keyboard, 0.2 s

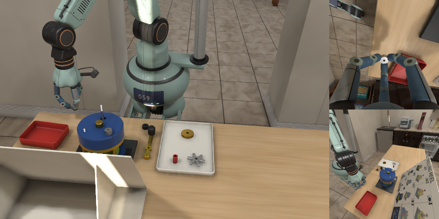R -317 588 881, 0 100 0, -38 0 -93, 15, tips 0 -16 146, 13 9 146, -12 7 146. Base. Camera 661, 0 57 82, 100 0 0

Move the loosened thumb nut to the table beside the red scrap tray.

> f32 w3 e12 x14
